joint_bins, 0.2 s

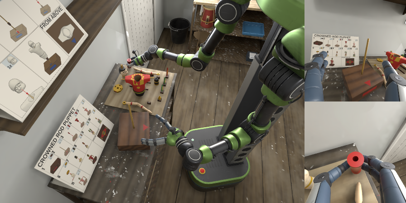R joints 43 9 74 62 -50 37, 586 -579 810, 64 -53 -56, -64 -77 0, 20, tips 0 -18 144, 12 18 146, -12 20 146. L joints 18 -11 113 87 -93 15, 518 129 1019, 82 -57 -9, -57 -82 0, 126, tips 0 75 145, 12 -74 147, -12 -74 147. Torso joints 636. Base. Camera 560 616 1877, -7 -60 -80, -99 15 -4

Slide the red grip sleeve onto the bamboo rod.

128 127 137 122 124 137 11 128 128 128 128 128 128 128 128 128 128 128 128 128 128 128 255 128 128 128 128 128 128 128 128 128 128 128 128 128
